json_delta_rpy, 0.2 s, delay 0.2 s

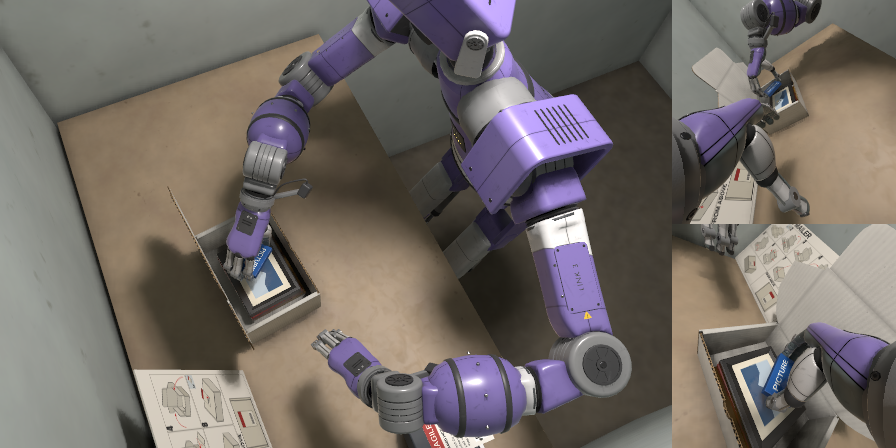R 491 22 909, 3 2 -100, 74 67 4, 65, tips 15 6 125, 21 86 126, 4 86 125, -12 86 122. L 409 311 954, 2 -5 -100, -28 96 -5, 96, tips 15 24 116, 21 -118 117, 4 -119 118, -13 -119 114. Base. Camera 548 552 2092, -18 -41 -90, -91 41 0

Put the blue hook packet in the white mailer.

{"right": {"position": {"x": 5.5, "y": 0.4, "z": -17.6}, "rotation": {"roll": 0.0, "pitch": 0.0, "yaw": 0.5}, "grip": 0.52}}
